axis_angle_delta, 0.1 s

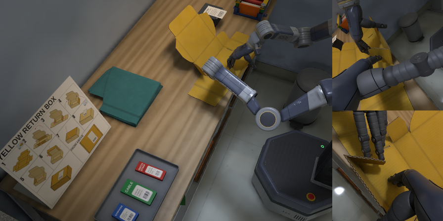R 495 -29 831, -24 -6 -97, 94 24 -24, 96, tips 15 -15 122, 21 104 125, 4 106 125, -13 107 122, -28 105 102. L 542 162 843, 1 8 -100, 12 99 8, 96, tips 122 -1 31, 25 -136 106, -1 -155 100, -16 -137 105, -33 -115 94. Base. Camera 312 1185 2008, 27 -54 -79, -90 -44 -1

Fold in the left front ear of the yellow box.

right position: -0.7 -0.3 -2.3; rotation: -0.19 0.98 0.05 6.0; thumb: 0.0 0.3 0.1; index: 0.0 0.1 -0.1; middle: 0.2 1.1 -0.1; ring: 0.0 -0.1 0.0; little: 0.0 0.0 0.0
left position: -0.2 -2.8 -0.9; rotation: 0.07 -0.12 -0.99 3.2; thumb: 0.0 0.1 -0.1; index: 0.0 0.0 0.0; middle: 0.6 -0.3 -0.4; ring: 0.0 0.0 0.0
base: 0.0 0.0 0.0
